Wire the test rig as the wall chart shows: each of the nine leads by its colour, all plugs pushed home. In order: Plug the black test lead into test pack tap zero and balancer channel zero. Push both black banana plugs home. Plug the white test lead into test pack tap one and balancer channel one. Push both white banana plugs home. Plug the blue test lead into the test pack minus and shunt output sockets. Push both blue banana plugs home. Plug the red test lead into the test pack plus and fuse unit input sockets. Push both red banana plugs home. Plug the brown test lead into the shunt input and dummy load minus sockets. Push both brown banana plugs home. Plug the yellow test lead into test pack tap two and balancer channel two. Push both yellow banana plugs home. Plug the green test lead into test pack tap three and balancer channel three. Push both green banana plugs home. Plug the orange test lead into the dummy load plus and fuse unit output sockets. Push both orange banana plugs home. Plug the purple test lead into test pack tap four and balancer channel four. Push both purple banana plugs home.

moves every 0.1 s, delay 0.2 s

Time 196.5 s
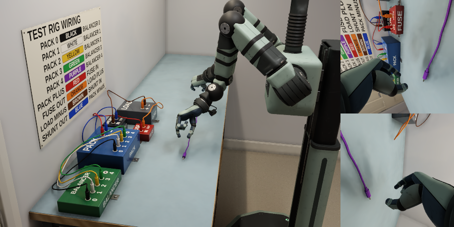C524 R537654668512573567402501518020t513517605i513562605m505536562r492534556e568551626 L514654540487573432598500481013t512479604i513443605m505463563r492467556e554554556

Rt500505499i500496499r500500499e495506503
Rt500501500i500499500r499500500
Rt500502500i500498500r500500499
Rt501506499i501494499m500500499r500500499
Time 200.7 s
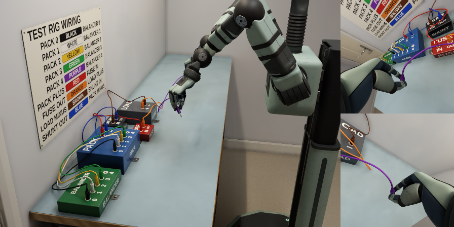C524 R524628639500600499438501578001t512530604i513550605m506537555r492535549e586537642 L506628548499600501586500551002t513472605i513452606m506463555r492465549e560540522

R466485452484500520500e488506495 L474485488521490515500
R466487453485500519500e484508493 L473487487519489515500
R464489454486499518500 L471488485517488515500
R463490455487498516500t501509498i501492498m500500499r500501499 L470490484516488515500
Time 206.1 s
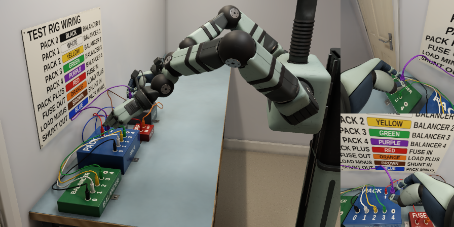C524 R464620550464571440415500552001t513530604i513550605m506537555r492536548e557555600 L453620492436570531544501590002t513472604i513452606m506463555r492465549e541555468

R497528501500489502500t501506498i501494498m500500499r500500499 L498539499500493501500
R498527501r500500501 L499536501500497501500
R499523501m500500501 L500531501
R500520500 L500526501
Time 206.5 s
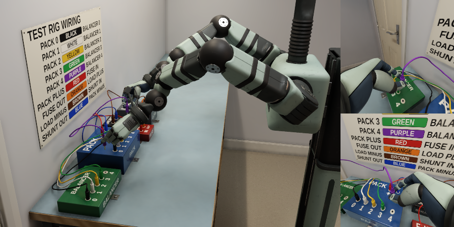C524 R461631551478570432404498528001t512530604i513550605m506538553r492536547e551565607 L449636493431569520528501596002t513472604i513452606m506463555r492465549e531563479

R501516501 L501521500500500500500
R502512501 L501516500
R502507501 L501509500
hold
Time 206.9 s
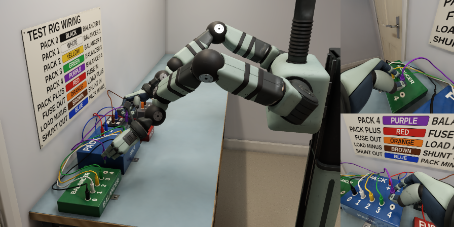C524 R460640551479570432404498528002t513530604i513550605m506538554r492536549e548571607 L449647493430569519528501596002t513472604i513452606m506463555r492465549e527570482

hold
hold
hold
hold
R501498500 L502498500
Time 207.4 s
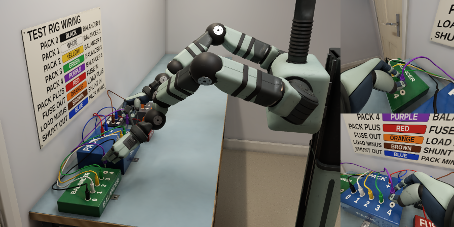C524 R461642551479570432404498528002t513530604i513550605m506538554r491536549e548572607 L449650493430569519528501596002t513472604i513452606m506463555r492465549e526572483

hold
hold
hold
R501507500498499499500 L501507501500500501500
R500514500497499498500 L500513502
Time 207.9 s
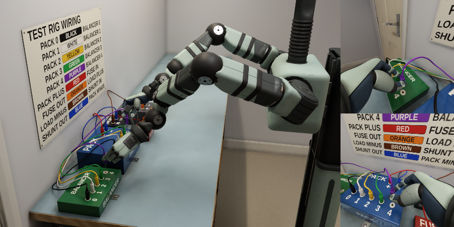C524 R460642551479570432404498528002t513530604i513550605m506538554r492536549e548572607 L449650493430569519528501596002t513472604i513452606m506463555r492465549e526572482

R500515501497500498500 L500514502499500501500
R500509501 L500509501
R502506501 L502506500
R502504500 L502504500
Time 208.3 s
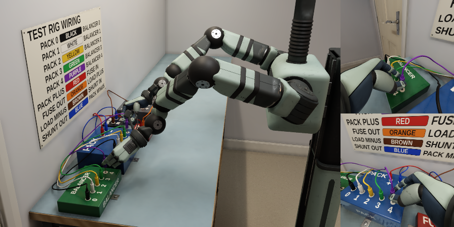C524 R460647551481568430404501527002t513530604i513550605m506538554r491536549e547575608 L449655493429568519528502596002t513472604i513452606m506463555r492465549e525575484

R502503500
hold
L501500500
Rt500508498i501493498
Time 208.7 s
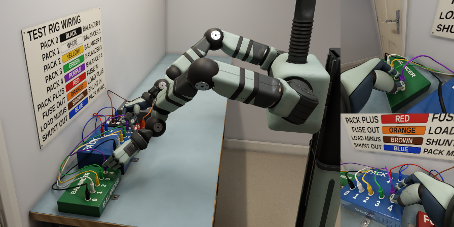C524 R460648551481568430404501527002t513530604i513550605m506538554r491536549e546577608 L449656493429568519528502596002t513472604i513452606m506463555r492465549e524577484

Rt500509497i501491497
Rt500510497i502490497m500500499r500500499
Rt500511496i502489496 L501500500
Rt500513496i502487496
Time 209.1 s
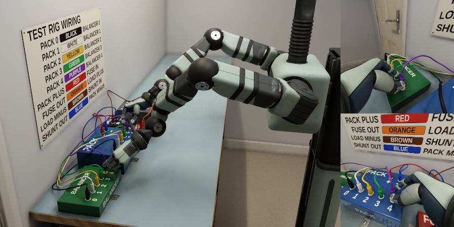C524 R460648551481568430404501527001t513530604i513550605m506538554r492536549e546577608 L449656493429568519528502596002t513472604i513452606m506463555r492465549e524577484

Ri502487495m500500499
Rr500501499
hold
hold
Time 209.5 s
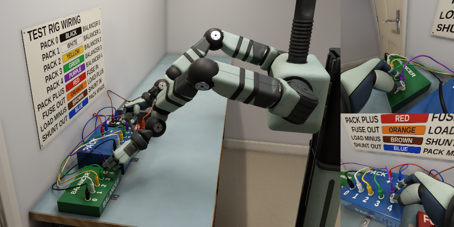C524 R460648551481568430404501527001t513530604i514549605m506538553r491536547e546577608 L449656493429568519528502596002t513472604i513452606m506463555r492465549e524577484

hold
R501500501 L501500501
R502500501 L501501502
R502501501 L501502502
R501502501 L501502501t499493498i501508497r500499500
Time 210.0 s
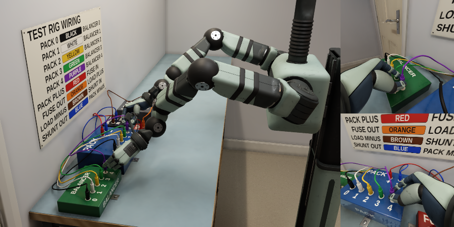C524 R460648551481568430404501527001t513530604i515549605m506538553r491537547e546577608 L449656493429568519528502596002t513472604i513452606m506463555r492465549e524577484

R501504501 L501503500t499491497i501509496r500499499
R501505500 L501504500t500490497i502511496m500500499
R501505500 L501505500t500488496i502511496r500499499
R501505500 L500504500t500487496i502513496m500499498
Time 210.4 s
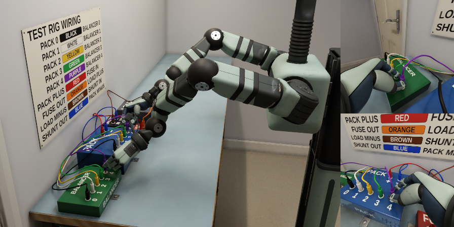C524 R461649552480568429404501527001t513530604i515549605m506538553r491537547e546577608 L449657493429568519528502596002t513472604i513452606m506463555r492465549e524577485

Lt500486495i502514494r500500499
R501502500
hold
hold
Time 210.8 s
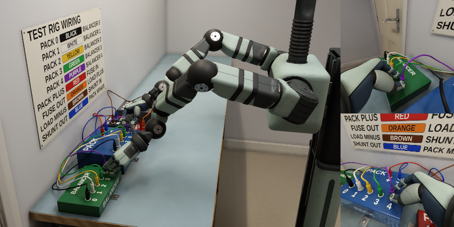C524 R461650552481568429404501527001t513530605i515549605m506538553r491537547e546578608 L449658493429568519528502596002t513471604i513452606m506462553r492464548e524578485

Rt501514495 L501501500
Le500499507
Le501495515
L501501501e502493521
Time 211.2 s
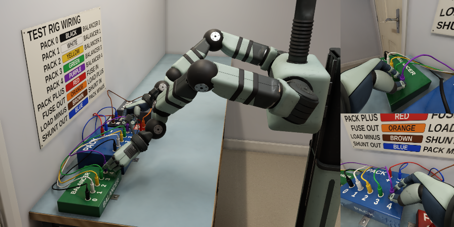C524 R461650552480568429404501527001t514530604i515549605m506538553r491537547e546578608 L449658493429568519527502596002t513471604i513453605m506462553r492464547e524578486

Rt500513496i501488496 Lt500487496i502513495e503493523
R501501500t500506498i500494498 Lt500494498i501506498e502496520
R501500500t500499500i501500500 Lt500501500i500500499e502497514
R501499499501500499500i501500500 L500500500500500499500i500499500
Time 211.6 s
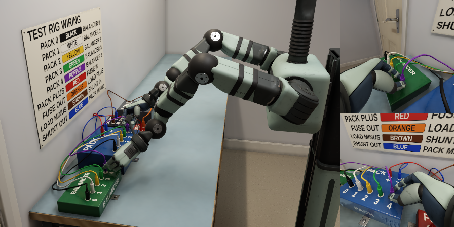C524 R461650552480568429404501527001t514530604i514549605m506538553r491537547e546578608 L449658493429568519528502596002t513471604i513453605m506462553r492464547e525575492

R501498498502500499500t500499500i500501500 L500499501500500498500
R501494495505500499500 L497494502499500495500t500501500i500499500
R500490492510500498500t500499500i500501500 L494489504498500491500t500502500i500499500
R500487488513500497500t500494500i500505500m500500501r500500501 L492487505497500487500t500506500i499495500m500500501r500500501
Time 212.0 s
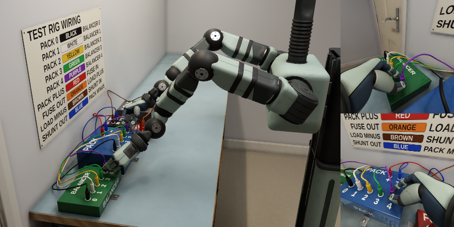C524 R461650551482571432404501527004t514528605i515551606m506538553r491537547e546577606 L448658494432571518527502596005t513473604i513450605m506462553r492464547e526573495

R500487487516500496500t499493500i499506500m500499505r500499504 L491488505496500484500i499493500m500502503r500501504
R500491487517500496500i498505500m500498506r500497505 L490490506496500483500t500503500m500503505
R499494487516500496500m500499506r500498506 L489494506496500483500m500501504r500501505
R500502491511500497500i499500500m499500505r500499505 L492502505497500488500i500499500m500500503r500501504
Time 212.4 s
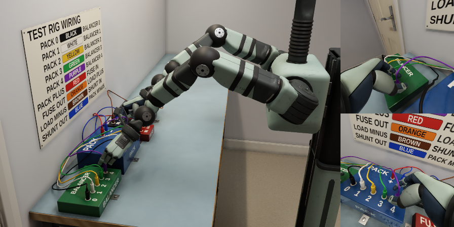C524 R460646547485583446404501527011t513523605i514556606m506537556r492536549e547572597 L445654495445582515527501596011t513478604i513445605m506463555r492465549e527571497

R501511496505500499500m500500502 L498511503m500500502r500501504
R502517500m500500503r500500502 L501516502499500499500m500500503
R502519500m500501503 L501518502
R502518499 L501518501m499500504
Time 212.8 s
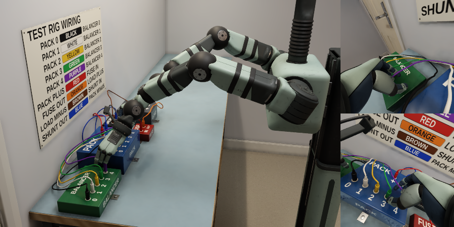C524 R460648544487590457404500527013t513521605i513557606m506536560r492534555e547573587 L442656497457590512527500596012t513478604i512443605m506464558r492466555e525577503

R502517499500500499500m499501504 L501516501m499499505
R502517499r500499501 L501515501m499499506e499509505
Rm500501505 L501514501501500499500
Rr500499502 Lm500499507
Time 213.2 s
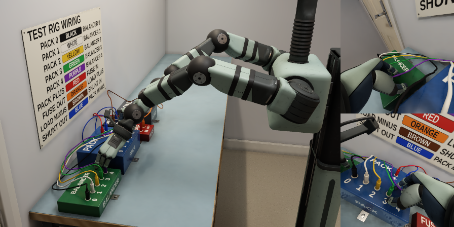C524 R460651544486590458404498528013t513521605i513557606m505536560r492534554e546575586 L442659497457589511527501596012t513478604i513443605m505465557r492466555e524580504

Rm500502505 Lm500498508
Rm499502506
R502505500 L502506500m500498509
R501492502 L503493498m500497510
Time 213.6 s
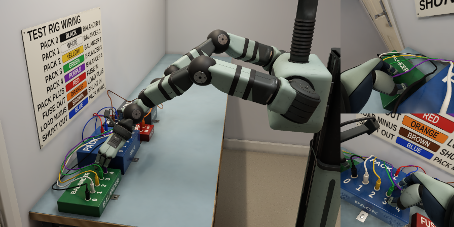C524 R460651544486590458404498528013t513521605i513557606m505536561r492534555e546575585 L442659497457590511527501596012t513478604i513443605m505465558r492466555e524581505

R500474502m500502505 L502475497m499497510
R501456502 L502457498m499497507
R503449501m500501501r500500499 L503450499m499498504
R505453501m500500499 L504453500m500501495
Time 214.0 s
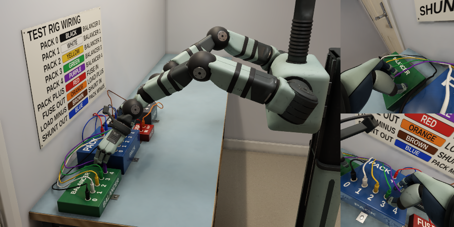C524 R459645544488590458404500528013t513521605i513557606m505537566r492533556e547572586 L442653497459590512527500596013t513478604i513443605m505462568r492466555e526576504

R503468500m500499498 L503468500m501502493
R501486501 L501486500m501502493
Rm500500498 Lm500501497
Rm500500498
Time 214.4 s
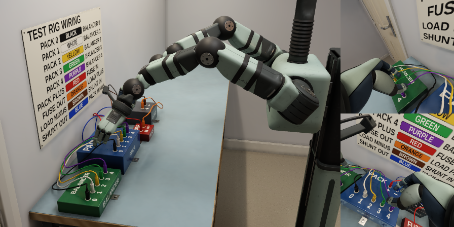C524 R460628544488590458404500528013t513521605i513557606m505537565r492533556e552562587 L443637497458590512527500596013t513478604i513443605m505463565r492466555e530566502

Rt500501500
R504492500t500497500i500504500m500499499 L505489500t500504500i500496500
R507482499t500494500i500507500m500499499 L509475499t500507500i500493500
R515476498t500490500i500510500 L518466498t500510500i500490500
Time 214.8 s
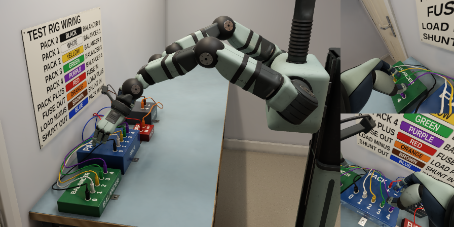C524 R460629544488590458404500527013t513522605i513557606m505537563r492533556e552562587 L442637496458590512527500596012t513478604i513443605m505463563r492466555e530565502

R524475497i500508500 L529465496
R531477495 L538468493
R534481494 L544473491i500498500
R535485494 L544478492
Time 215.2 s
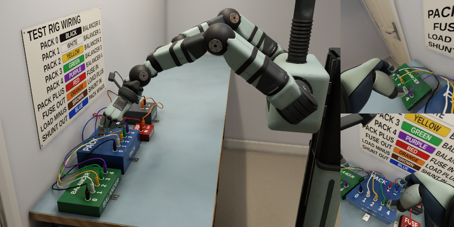C524 R466619543488590458404500527026t513513605i513566606m505537563r492533556e557555588 L451624495457590512527500596026t513487604i513434605m505463563r492466555e536555499

R534487494 L543482492
R532488495 L540484493
R529489495 L536484494
R525489496 L531485495
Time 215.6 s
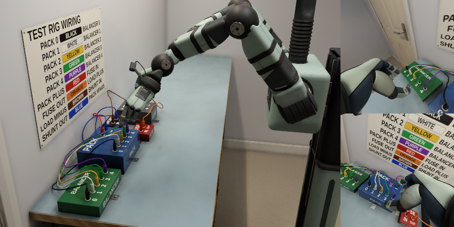C524 R480613541487590458404500528028t513512605i513567606m505537563r492533556e566545590 L468615492457590512527500596028t513488604i513432605m505463563r492466555e549542491

R521490497 L526486496
R514493498 L517489497
R507496499 L508494499
hold
